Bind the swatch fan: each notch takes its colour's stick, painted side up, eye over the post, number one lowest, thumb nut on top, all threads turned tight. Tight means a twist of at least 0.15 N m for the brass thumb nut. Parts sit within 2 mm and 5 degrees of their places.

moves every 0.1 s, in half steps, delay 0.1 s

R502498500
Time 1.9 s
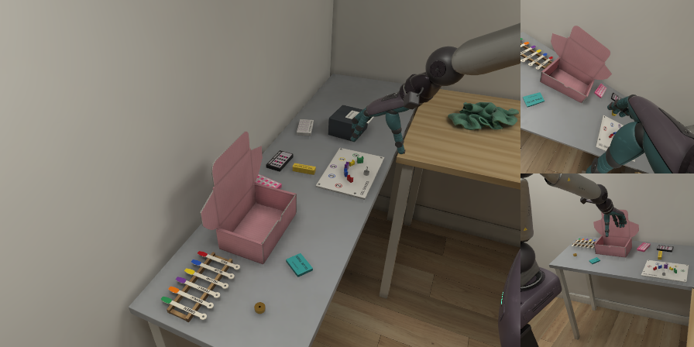C536 R564635463500600500419500558096t515488623i521606624m504606625r487607622l472604602e646539399

Rm500498500
Ri498500500m500481499r500489501l500498501
R502500498i496500500m500456485r500458494l502476507
Ri495500500m502444462r502436467l506446496
Rm502457456r503448447l507438468
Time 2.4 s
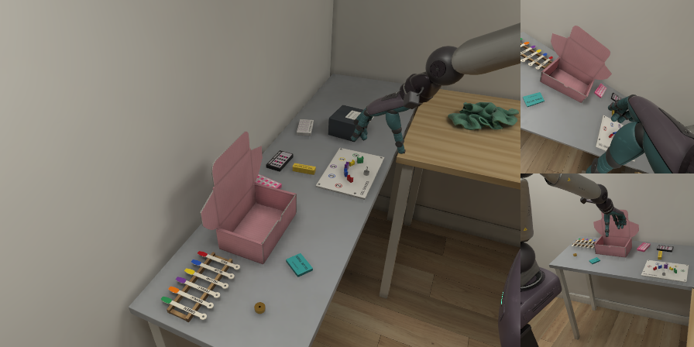C536 R565635463500600500419500558087t515488623i518605624m504574618r487579621l473591608e646539399

Ri498500500m502481468r502476454l504461454
Rm501495486r501496475l502487462
Rm500499494r500500493l500501483
Rm500500495
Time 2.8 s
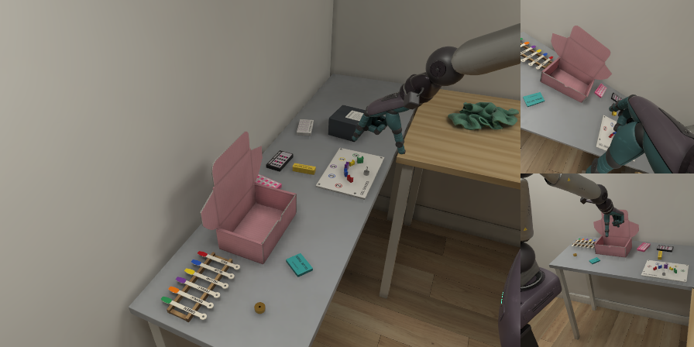C536 R565635463500600500419500558072t515488623i516605624m506543578r490540568l478539562e646539399

Rr500500498l501500498 B505500497
B516501489
B532503479
B546503470
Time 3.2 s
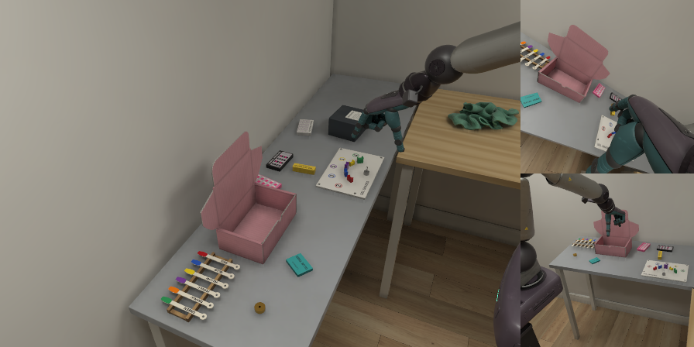C536 R563634468500600500421500561072t515488623i516605624m506544574r490540566l479539560e642539402

B555503464
B559503461
B556503462
B548503467
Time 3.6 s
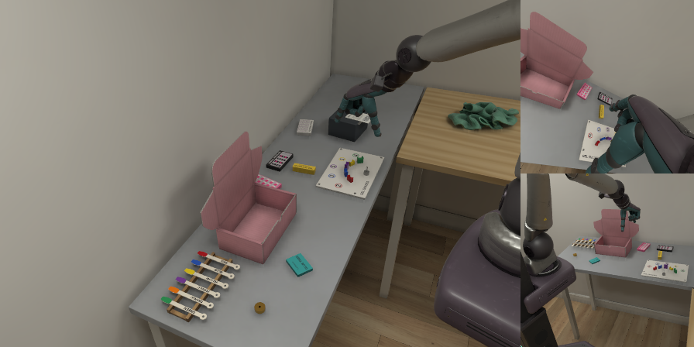C536 R555635487500600500427500568072t515488623i516605624m506544574r490540566l479539560e630539412

B536502476
B520502486
hold
hold
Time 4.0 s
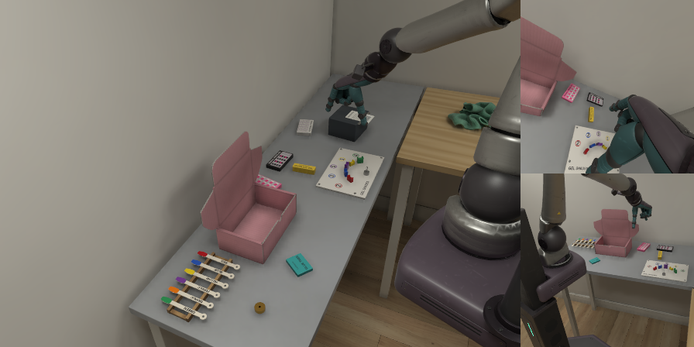C536 R552635500500600499431501572072t515488623i516605624m506544574r490540566l479539560e621539421

hold
hold
hold
hold
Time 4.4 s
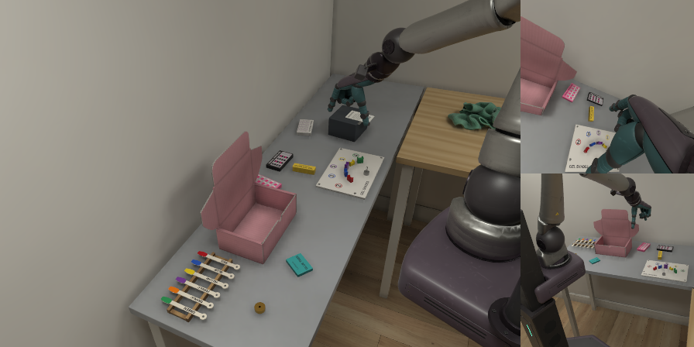C536 R553635499500600500431500572072t515488623i516605624m506544574r490540566l479539560e621539421

hold
hold
R494504491500502500500t500510501i499490501
R482508481500506500500t500512501i499489501
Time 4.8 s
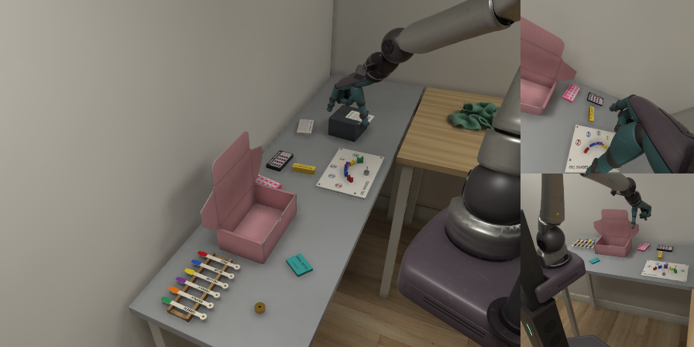C536 R553635499500600500431500572071t515488623i516605624m506544574r490540566l479539560e621539421

R462520460500512500500t500513501i500487501
R444528443500516500500t500510497i500487491
R431534428500520500500t500511491i500487486e416480465
R426536423500522500500t501513483i501488483e416484465
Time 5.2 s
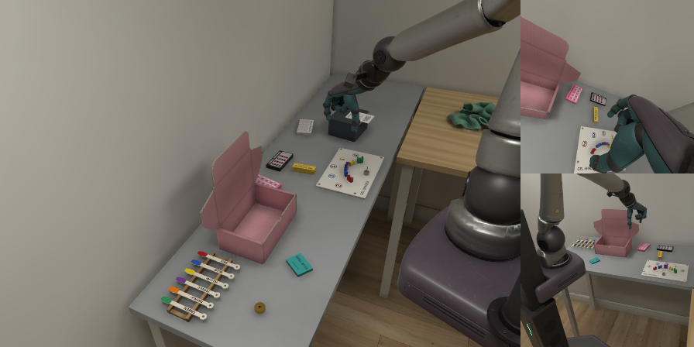C536 R545639492500600499437501577042t515506622i515583618m506544574r490540566l479539560e611536418

R426536423500524502500t501510485i502490490e421488468
R429534426500522502500t501511490i502490496e426492474
R433532429500520502500t500511496i501490499e433494478
R436530433500520502500t501511499i501492500
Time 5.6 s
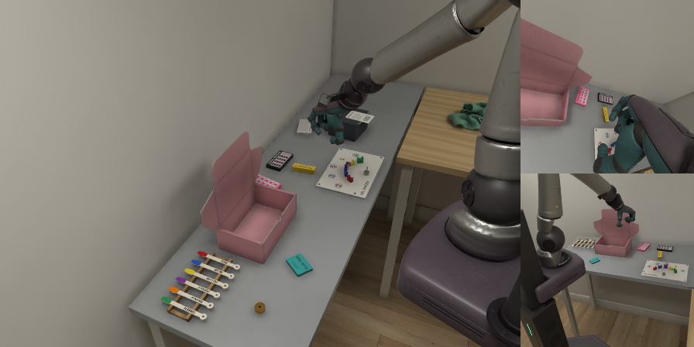C536 R534645480500600499446501584022t517520607i517570608m506544574r490540566l479539560e599534413

R434532431500520502500t501509500
R419538418501524504500t501506500i501496500
R404548404501528504500t500501500i500499499
R392554392503532504500t500499498i501492497m500500499r500501499l500500499
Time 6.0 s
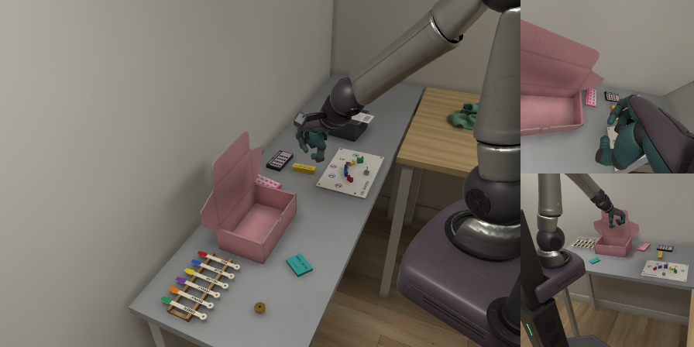C536 R524650470500600499455501589010t518529607i518565608m506544574r490540566l479539560e592535413

R387556387503536504500t500499500i500498500m501500500r500501500e392534533
R384558382503536504500t500503499i500496499m500500499r500500499
R384558382501536504500t501512496i501491496m500500497r500500497l500501498
R384560382501536504500t500503499i500498499m499500500r500500499l500501500
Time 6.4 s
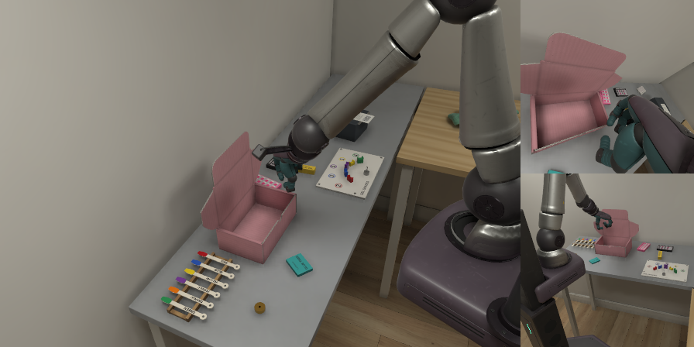C536 R506659453498600501473499596007t517530606i518561607m506543573r490540565l479539559e576539417

R384560382501536504500t500499501i499504502r500500501l500500501
R384560382501536504500m500500502
R382560384503536504500t500497502m500500501e363594475
R381562388503538504500
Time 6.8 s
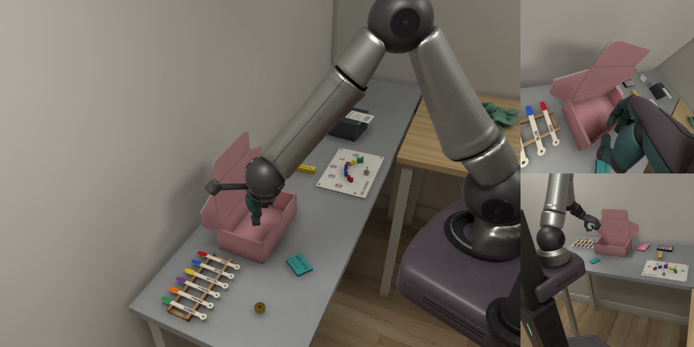C536 R487668435497600502492498600006t518532606i518563608m506543574r490540566l479539560e554549417

R380564395502538502500
R381562411500538502500
R385558430500536502500
R396550465500536502500
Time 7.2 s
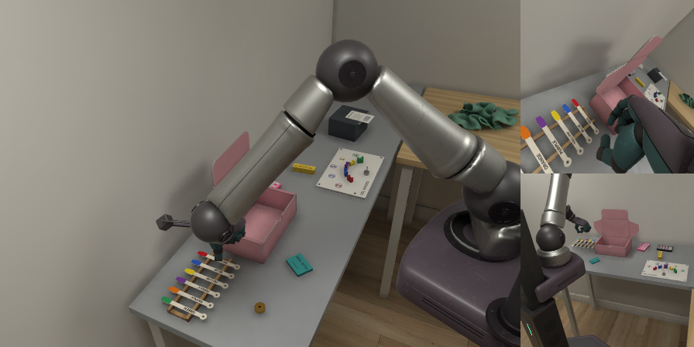C536 R465680418497600504515497599007t518531606i518563608m506543574r490540566l479539560e530571409

R410542497500534502500e433616478
R431538532500532502500e449604498
R453536554500530502500e463590511
R474532556500524502500
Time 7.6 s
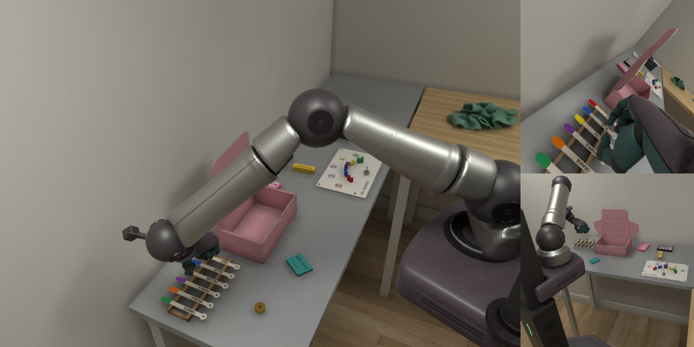C536 R453686419497600504531497595007t518531606i518563608m506543574r490540566l479539560e522585407

R489522547500518502500
R495512529
hold
hold
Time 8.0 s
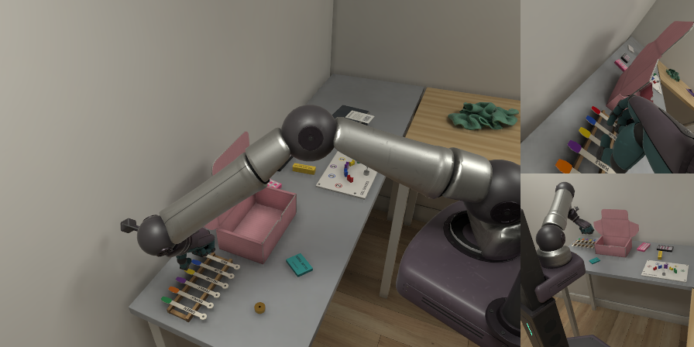C536 R451689426497600505540497592007t518531606i518563608m506543574r490540566l479539560e519593409

hold
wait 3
R506496499
hold
hold
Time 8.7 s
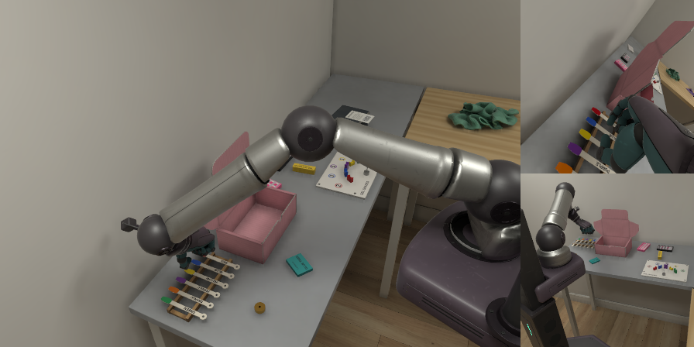C536 R451690426497600505540497592007t518531606i518563608m506543574r490540566l479539560e519594409

hold
hold
R498508502
R493518505
R485540509
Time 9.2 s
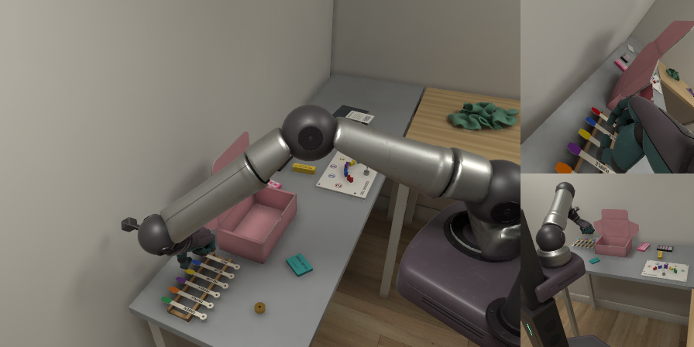C536 R451690426497600505540497592007t518531606i518563608m506543574r490540566l479539560e519593409

R481554510
R485556507
R493546503500500500500
R498528502
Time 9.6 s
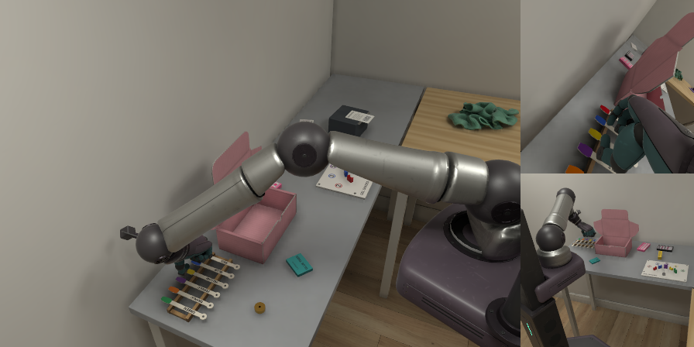C536 R448699428497600505540497591007t518531606i518563608m506543574r490540566l479539560e516603408

hold
hold
hold
R502498500
hold
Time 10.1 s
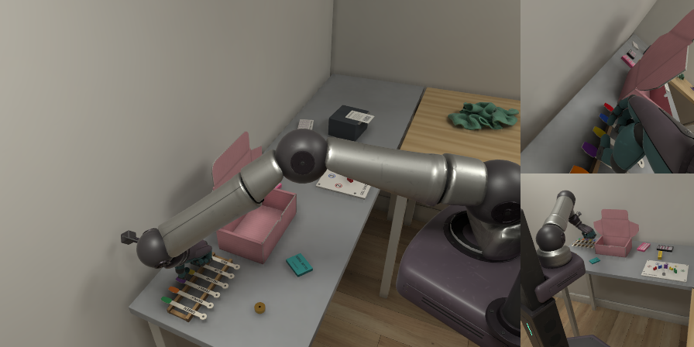C536 R448701428497600505540497591007t518531606i518563608m506543574r490540566l479539560e516604408

hold
R502502500500500498500
R502506498
R502512498
R504514499
R502514502
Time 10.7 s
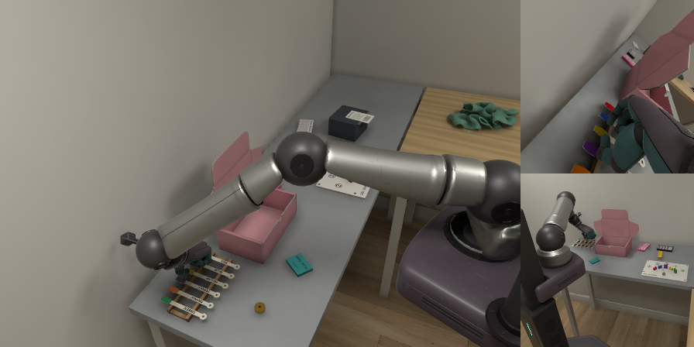C536 R447702428498600505540496591007t518531606i518563608m506543574r490540566l479539560e516606407

R502514502
R502512500
R504508499
R504504499
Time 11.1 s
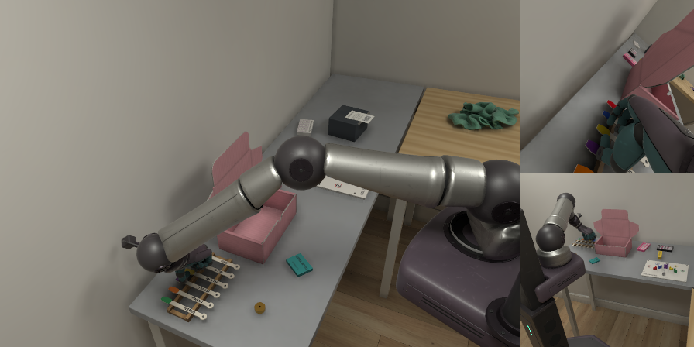C536 R447704428498600505540496591007t518531606i518563608m506543574r490540566l479539560e515608407

hold
hold
hold
hold
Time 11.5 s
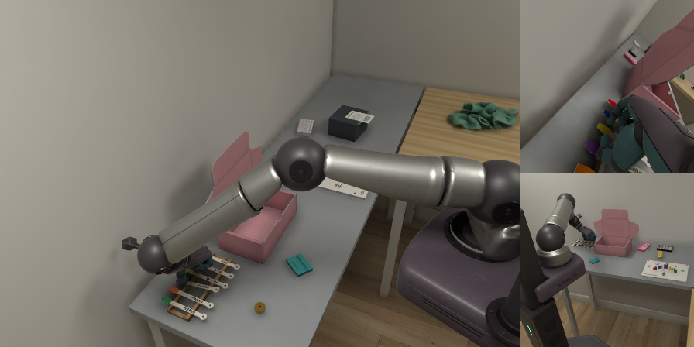C536 R448705428498600505540496591007t518531606i518563608m506543574r490540566l479539560e515608407

Rt500505500i501495500
hold
R502498502i501495500
Ri500495500
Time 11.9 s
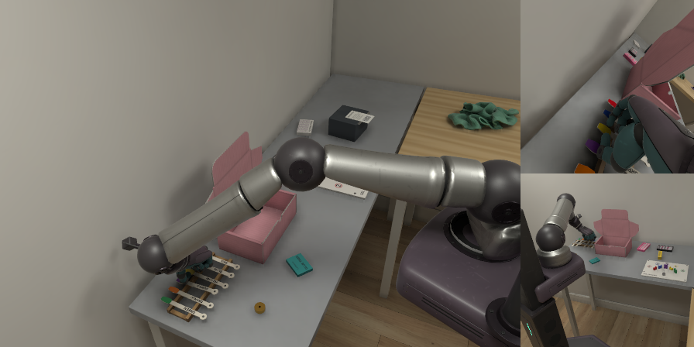C536 R448705428498600505540496591003t518534606i518560608m506543574r490540566l479539560e515608407

Rt500499499i500498499
Rt500502497i500496497m500500497r500500497l500500498
Rl501500497
Rt501505498i501495498m500500497r500500497
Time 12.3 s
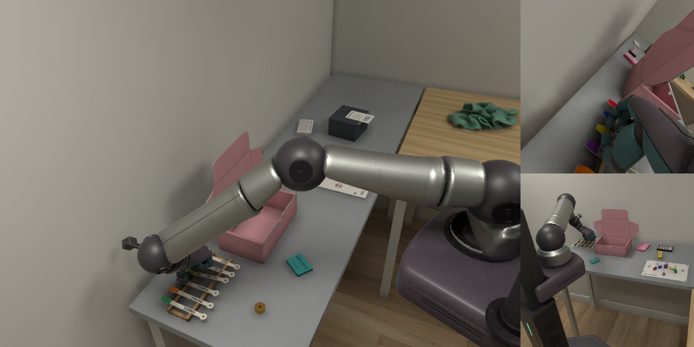C536 R447705428498600505540496591002t517533606i518558608m506543572r490540564l478539559e515608407

R504492499m500500497r500500497l501501497
R504484499m500500497r500500497
R504472499m500500497l500500498
R502462500m500500497r500500497l500500498
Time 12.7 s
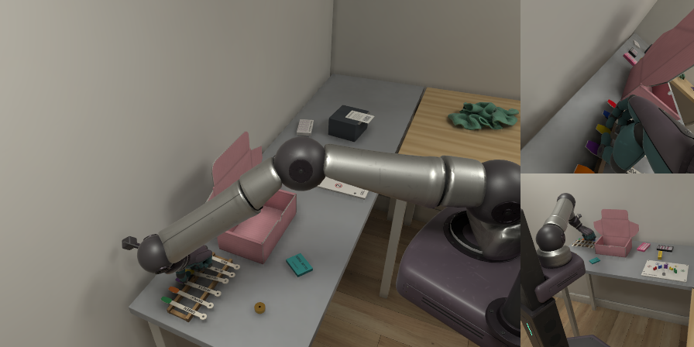C536 R448704428498600505540496591002t518534606i519558608m506543569r490540561l479540555e516607407

R502462500
R502468502m500500497r500501497l500501498
R504480501
hold
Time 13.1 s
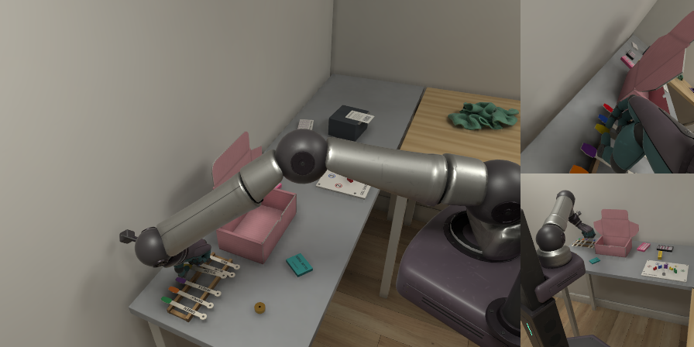C536 R448699428498600505540496591002t518534607i519558608m506543565r490540558l479540553e516603407

R502494500m500501498r500501499l500501498
hold
hold
Rm500501499r499501499
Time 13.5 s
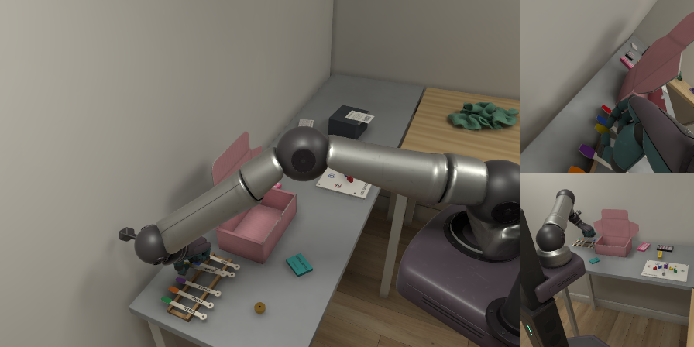C536 R448698428498600505540496591002t518534607i519557608m506544563r490541557l478541551e516603407

R504496497
R504490491500502502500e498500500
R508480480500506502500e501490496
R518462464500510502500e503476495
R532448453500514500500
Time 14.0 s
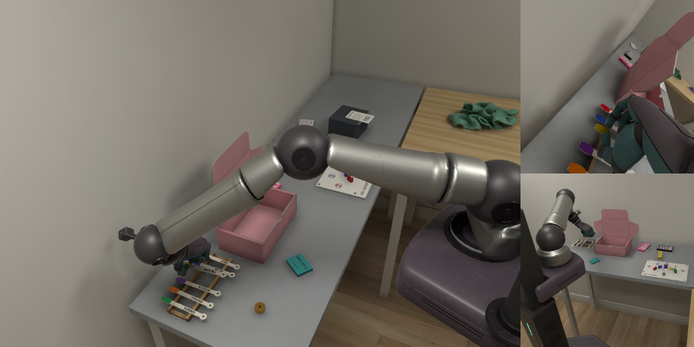C536 R448696426498600505542496591003t518534607i519557608m506545562r490542556l478542551e516602407

R553440455500516500500
R574436473500516502500
R596440504500514502500
R615444537501512504500
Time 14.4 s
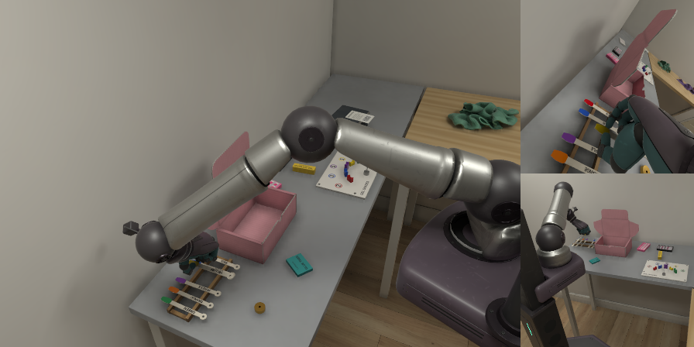C536 R456688420497600505549497587003t518534607i519557608m506545562r490542556l478542551e519593407

R629450567e569386554
R635456588501506504500e578392558
R638464602e585402559
R637470610503504504500e586412553
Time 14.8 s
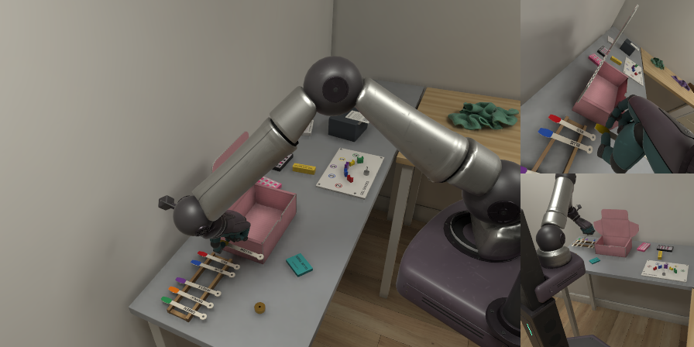C536 R475680430495600506553497585003t518534607i519557608m506545562r490542556l478542551e529574414

R634476617503504504500e585424549
R631480621503504504500e582434545
R626486626501506504500e578446544
R621490630501508504500e571456541
